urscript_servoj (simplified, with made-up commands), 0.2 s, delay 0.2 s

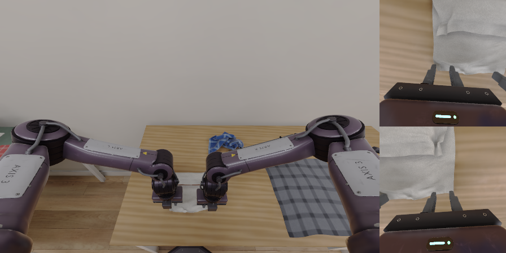R joints 83 25 -120 113 -62 -18 -6, 329 -83 862, 0 0 -100, 0 -100 0, 32. L joints 81 27 -116 112 -65 -18 -6, 336 83 867, 0 0 -100, 1 -100 0, 34. Torso joints 820. Base. Head 0 45. Camera 137 0 1533, 70 0 -71, 0 -100 0
right: servoj([1.4566, 0.4373, -2.0900, 1.9667, -1.0746, -0.3087, -0.0960])
right: rq_move(180)
left: servoj([1.4198, 0.4631, -2.0239, 1.9535, -1.1306, -0.3228, -0.1113])
left: rq_move(177)
set_torso([0.820])
set_base([0.000, 0.000, 0.0000])
set_head([-0.0017, 0.7859])

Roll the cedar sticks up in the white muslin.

right: servoj([1.4413, 0.4354, -2.0992, 1.9496, -1.0593, -0.3188, -0.1122])
left: servoj([1.4011, 0.4614, -2.0359, 1.9424, -1.1131, -0.3399, -0.1236])
set_head([-0.0006, 0.7856])
